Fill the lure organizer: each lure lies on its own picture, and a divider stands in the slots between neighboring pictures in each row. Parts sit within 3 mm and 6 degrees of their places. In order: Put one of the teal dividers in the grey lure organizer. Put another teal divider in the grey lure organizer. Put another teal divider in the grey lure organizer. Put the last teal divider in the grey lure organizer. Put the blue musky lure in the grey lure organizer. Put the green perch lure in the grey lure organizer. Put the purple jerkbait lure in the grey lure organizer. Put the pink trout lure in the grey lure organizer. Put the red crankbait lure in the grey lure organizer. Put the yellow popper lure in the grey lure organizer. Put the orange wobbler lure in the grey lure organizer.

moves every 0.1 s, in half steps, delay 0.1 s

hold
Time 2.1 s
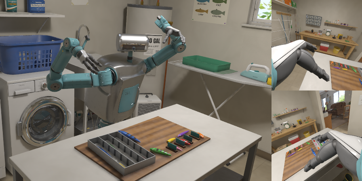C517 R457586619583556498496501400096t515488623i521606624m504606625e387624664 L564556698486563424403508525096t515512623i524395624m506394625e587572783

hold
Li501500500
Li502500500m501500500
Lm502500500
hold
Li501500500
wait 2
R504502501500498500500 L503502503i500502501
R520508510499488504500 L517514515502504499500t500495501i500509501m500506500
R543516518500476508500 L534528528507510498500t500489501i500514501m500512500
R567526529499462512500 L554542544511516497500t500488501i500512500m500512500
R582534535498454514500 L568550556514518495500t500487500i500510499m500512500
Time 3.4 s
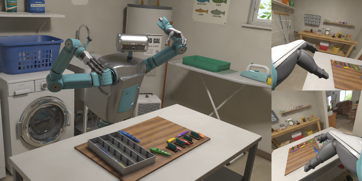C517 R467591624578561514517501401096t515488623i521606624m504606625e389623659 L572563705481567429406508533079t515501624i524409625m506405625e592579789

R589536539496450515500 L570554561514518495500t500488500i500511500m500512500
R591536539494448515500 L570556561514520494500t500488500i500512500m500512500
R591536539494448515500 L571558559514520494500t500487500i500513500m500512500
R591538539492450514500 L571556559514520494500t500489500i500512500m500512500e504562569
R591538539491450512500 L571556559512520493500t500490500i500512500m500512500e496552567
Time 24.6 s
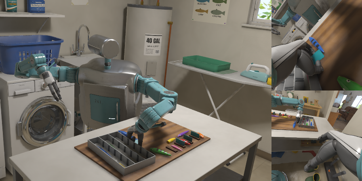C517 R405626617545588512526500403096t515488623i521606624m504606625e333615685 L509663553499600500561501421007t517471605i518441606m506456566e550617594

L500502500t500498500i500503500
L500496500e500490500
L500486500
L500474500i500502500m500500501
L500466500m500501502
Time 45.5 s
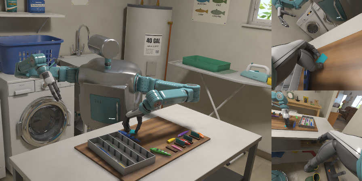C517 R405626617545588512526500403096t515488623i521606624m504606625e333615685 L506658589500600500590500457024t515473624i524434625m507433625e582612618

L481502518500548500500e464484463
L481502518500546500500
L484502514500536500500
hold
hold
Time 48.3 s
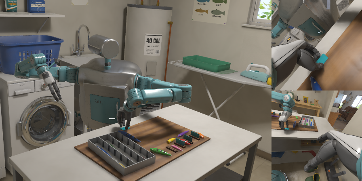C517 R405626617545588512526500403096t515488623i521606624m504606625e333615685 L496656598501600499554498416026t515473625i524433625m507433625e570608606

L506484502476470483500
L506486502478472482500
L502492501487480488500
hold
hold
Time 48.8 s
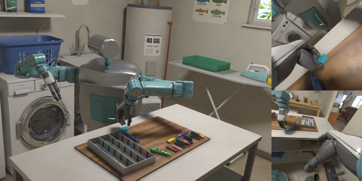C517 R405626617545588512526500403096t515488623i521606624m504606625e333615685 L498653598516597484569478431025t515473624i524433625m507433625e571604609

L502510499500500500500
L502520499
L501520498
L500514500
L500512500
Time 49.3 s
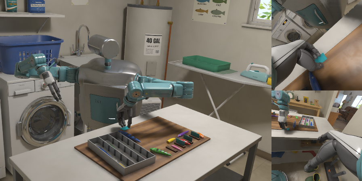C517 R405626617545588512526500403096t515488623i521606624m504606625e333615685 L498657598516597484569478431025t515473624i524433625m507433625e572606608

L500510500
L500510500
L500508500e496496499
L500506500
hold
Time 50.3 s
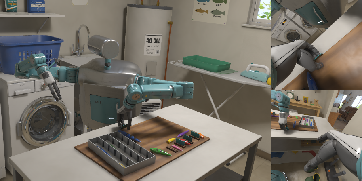C517 R405626617545588512526500403096t515488623i521606624m504606625e333615684 L498659598516597484569478431025t515473624i524433625m507433625e572606608

Li500505500
L500500500t500496500i500499500m500499500
Lt500495500
hold
Lt500494500
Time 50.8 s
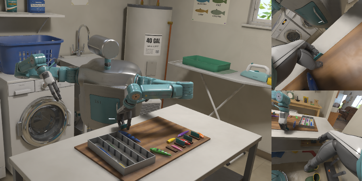C517 R405626617545588512526500403096t515488623i521606624m504606625e333615684 L498659598516597484569478431019t515468625i524434626m507434626e572606608

Lt500493500
hold
Lt500491499
Lt500494498i500502499m500502499
Lt501491497i500504499m499504499
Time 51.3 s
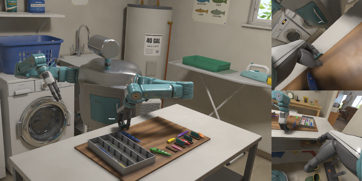C517 R405626617545588512526500403096t515488623i521606624m504606625e333615684 L498659598516597484569477432016t515464626i524434626m507434626e572606608

Lt501491497i499505499
Lt501492497
hold
Lm500502499
hold
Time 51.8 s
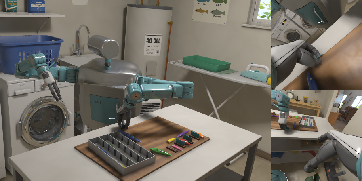C517 R405626617545588512526500403096t515488623i521606624m504606625e333615684 L498659598516597484569478431006t516457623i523436625m506436625e572606608

hold
hold
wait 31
L500504500499500498500
L499504502497500497500
L498504501497500497500
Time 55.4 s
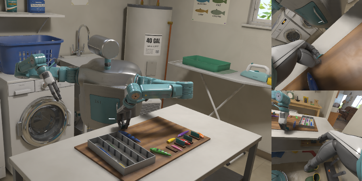C517 R405626617545588512526500403096t515488623i521606624m504606625e333615684 L498659598517597483569476432005t516456623i523437625m506436625e571605608

L497504503497500495500
L495502503497500495500
L495502503
L497502503501500502500m500501500
L497500503505500505500t500497500
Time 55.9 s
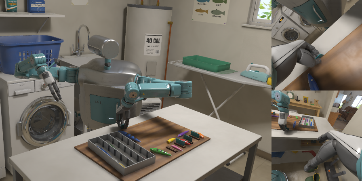C517 R405626617545588512526500403096t515488623i521606624m504606625e333615684 L497659599519596481568474432003t516456623i523438625m506438624e570605607

L499498502509500511500t500496499i500501500m500502500
L500498500515500514500t500495498i500502499m500502499
L501498498516500517500t500494498i500503499m500503499
L501498498518500517500i500504499m500503499
L502498499516500517500t501494498m500503499
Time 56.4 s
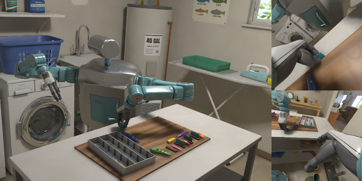C517 R405626617545588512526500403096t515488623i521606624m504606625e333615684 L496658599505600495571493430000t516453622i523440624m506439624e573609609

L502500499511500513500
L501500498506500508500i499504499m500503499
L501500498503500503500
L500500500
Lm500503499
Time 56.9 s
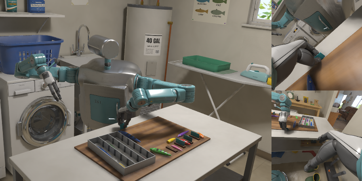C517 R405626617545588512526500403096t515488623i521606624m504606625e333615684 L496658599500600500571500430000t516453622i523440625m506440624e575611610

Lt501494498i500504499
hold
hold
L500498500t500493498m500504499
L500492500
L500482500
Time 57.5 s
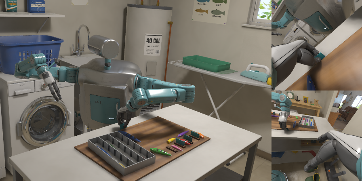C517 R405626617545588512526500403096t515488623i521606624m504606625e333615684 L496658599500600500571500430000t516453623i524440625m506440624e575610610

L500470500
L500462500t501492496i499505498e498482501
L500456500e494476500
L500452500
L500456500
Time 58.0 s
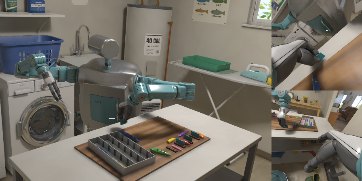C517 R405626617545588512526500403096t515488623i521606624m504606625e333615685 L497649599500600500571500430000t516453622i523440624m507440625e574606610

L500464500
L500478500
hold
hold
L500500500
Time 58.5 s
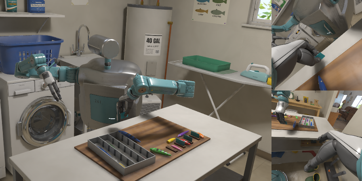C517 R405626617545588512526500403096t515488623i521606624m504606625e333615685 L496642599500600500571500430000t516453622i523440624m507440625e574604610

hold
L502500492500490500500
L503500480502474501500
L507500467502458501500
L510502457501446502500
L511502451499440502500e531502529
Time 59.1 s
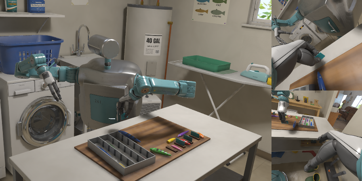C517 R405626617545588512526500403096t515488623i521606624m504606625e333615685 L497642594500600501585501447000t516453622i523440624m507440625e577606613

L512500449499438502500t501493497m499505498
L509498451499436504500
L509500451499436504500
L511502451499438502500
L511500451499438502500
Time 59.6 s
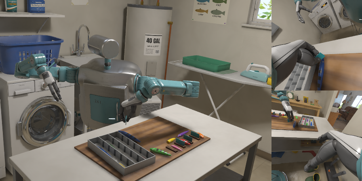C517 R405626617545588512526500403096t515488623i521606624m504606625e333615684 L500642581497600500600503502000t516453622i523440624m506440624e583607620

L511500451497436503500
L511500451497436503500e506494514
L509500453499438502500e502486507
L509500453498438501500
L509500451498436501500
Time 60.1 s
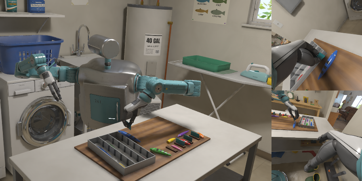C517 R405626617545588512526500403096t515488623i521606624m504606625e333615685 L503643568496600497583505556000t516453622i523440624m506440624e584605622

L509500451498436501500
L509500453498436501500
L509500453498436501500
L511502451498436501500
L509502451496436501500e463474469
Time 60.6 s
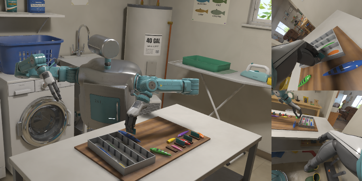C517 R405626617545588512526500403096t515488623i521606624m504606625e333615685 L506643554498600493533507594000t516453622i523440624m506441624e579602616

L509500451496436499500
L509498453496436499500
L509502453498436499500
L509502451498438499500
L507502452496440499500e435482464
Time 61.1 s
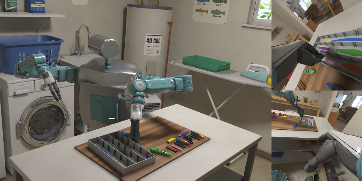C517 R405626617545588512526500403096t515488623i521606624m504606625e333615685 L509643541504600491476509597000t516453622i523440624m506441624e565596606

L506500456496442499500e432482467
L506504464498452499500
L505514474499466498500
L504516486499482498500
hold
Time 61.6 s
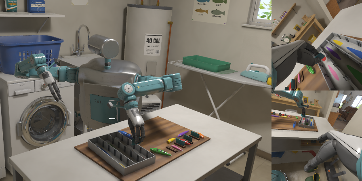C517 R405626617545588512526500403096t515488623i521606624m504606625e333615685 L510645533508599492443511581000t516453622i523440624m506441624e552595599

hold
hold
L501506498501498502500
L501514496505496504500
L499516498
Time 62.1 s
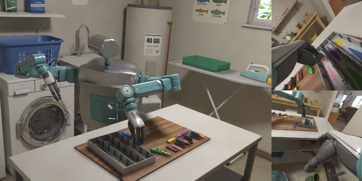C517 R405626617545588512526500403096t515488623i521606624m504606625e333615685 L510647532507600494441509580000t516453622i523440624m506441624e551596599

L498512499
L500510500
L502510501
L500508500
hold
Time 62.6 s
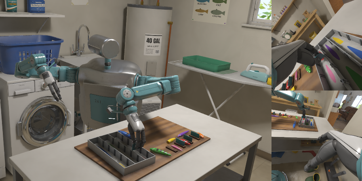C517 R405626617545588512526500403096t515488623i521606624m504606625e333615685 L510649532507600494441509580000t516453622i523440624m506441624e551597598

hold
hold
L500510500
L500520500
L500526500
L500524500
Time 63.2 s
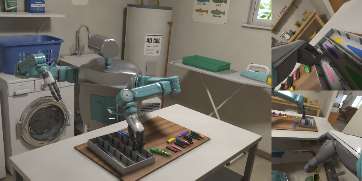C517 R405626617545588512526500403096t515488623i521606624m504606625e333615685 L510652532507600494441509580000t516453622i523440624m506441624e551599598

L500518500
L500512500
L500508500
hold
hold
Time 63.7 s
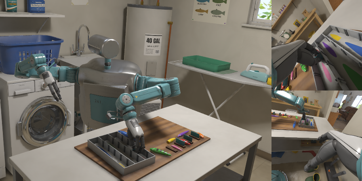C517 R405626617545588512526500403096t515488623i521606624m504606625e333615685 L510656532507600494441509580000t516453622i523440624m506441624e551600598

Lt501494498i500503500m500503499
Lt500498500i500501500m500501500
Lt500501500i500499500m500499500
Lt500501500m500499500
Lt500502500i500498500m500498500
Lt500503500i500497500m500497500
Lt500504500i500496500m500496500
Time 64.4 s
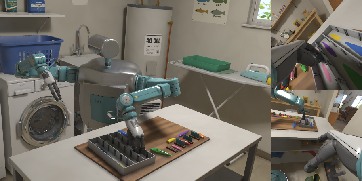C517 R405626617545588512526500403096t515488623i521606624m504606625e333615685 L510656532507600494441509580003t516456623i523438625m506438625e551600598

Lt500509500
Lt500511501m500499500
Li500500501m500501500
Lt499506501i500502500
L502500499t499504501
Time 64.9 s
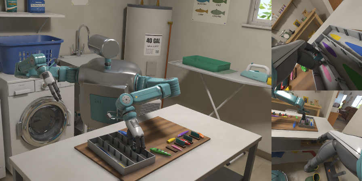C517 R405626617545588512526500403096t515488623i521606624m504606625e333615685 L510656532507600494441509580016t516467624i523435625m506436625e551600598

L503500497i500502500m501500501
L503500497
L501498496
L501490498e499492502
L500480500e495482503
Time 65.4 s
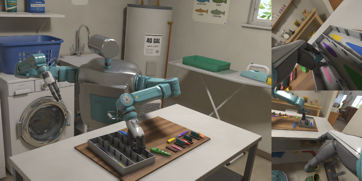C517 R405626617545588512526500403096t515488623i521606624m504606625e333615685 L511655531507600494441509580018t515470625i523437625m507436626e551600598

L500468500e498480506
L500456500
L500458500
L500466500
L500480500
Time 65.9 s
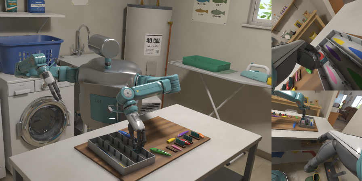C517 R405626617545588512526500403096t515488623i521606624m504606625e333615685 L511646531507600494441509580018t515470625i523437625m507436626e551595599

L500492500
hold
hold
L516500509501512498500t500498500m500501500
L534500520503526497500t501493498i500503499m499503498
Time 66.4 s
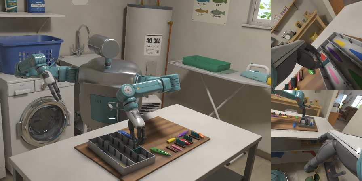C517 R404626617545588512526500403096t515488623i521606624m504606625e333615685 L513645532508600494446509583017t515469625i523437625m507437626e553595600

L556502530504540495500t500498500i500501500m500501500
L569502537504552493500t501495498i500503499m500503499
L576502541505558491500t501492498i500504499m500504499
L577502544505560491500t500501500i500501500m500501500
L577502544503560488500t500501500
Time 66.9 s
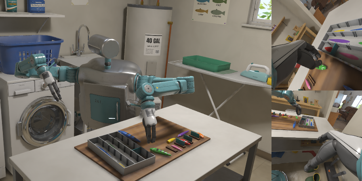C517 R405626617545588512526500403096t515488623i521606624m504606625e333615685 L531645543512599493492508599007t516462623i523441625m506440624e578602615

L579502544501560488500t499506502
L579502544501560490500
L579502544501560490500
L579502544499560489500
L575502543497558489500
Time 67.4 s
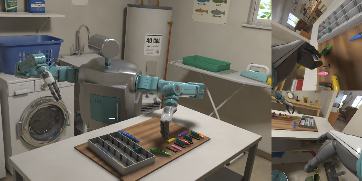C517 R405626617545588512526500403096t515488623i521606624m504606625e333615685 L552645554515598484545508589013t515467624i523440625m507439625e595616639

L567502537496552491500e517546559
L558502532498544493500e508540539
L543502524498534493500
L529500516499522496500
L514500508501512498500
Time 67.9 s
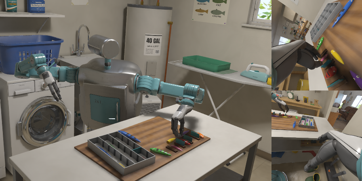C517 R405626617545588512526500403096t515488623i521606624m504606625e333615685 L563646560513596477570507571013t515467625i523440625m507439625e598625649

L506500502501504498500
hold
hold
hold
L499516498
L499532496
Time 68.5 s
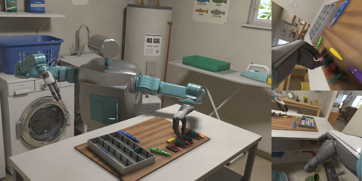C517 R405626617545588512526500403096t515488623i521606624m504606625e333615685 L564646561514596477572507569013t515467625i523440625m507439625e598625650

L501536496
L501530498500502500500
L498526499
L500524500
L500514500
